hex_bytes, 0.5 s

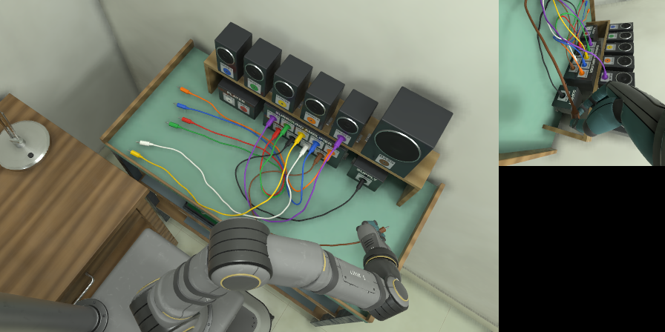R 294 909 213, 57 75 34, -47 -4 88, 1, tips 12 30 104, 13 50 105, 5 37 53. Base. Camera 1062, 0 92 38, 100 0 0

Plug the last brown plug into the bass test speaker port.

5EDB1E7D250687C4BAFFF7FC79F82F7F485782F80180080E800800800
